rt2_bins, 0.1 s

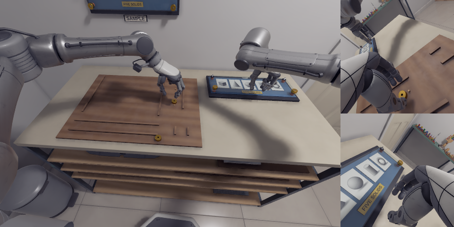R 714 -333 84, -1 0 -100, 12 -99 0, 35, tips 14 25 134, 26 76 135, 7 77 135, -11 43 71. L 628 62 82, 0 0 -100, 0 100 0, 35, tips 14 -25 134, 25 -76 136, 7 -77 136, -11 -43 71. Base. Camera 135 8 508, 66 7 -75, 11 -99 0

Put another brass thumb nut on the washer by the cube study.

0 128 128 128 128 128 128 171 128 128 128 128 128 128 128 128 128 128 128 128 111 130 128 128 128 130 169 128 128 128 128 128 128 128 128 128 128 128 128 128 128 128
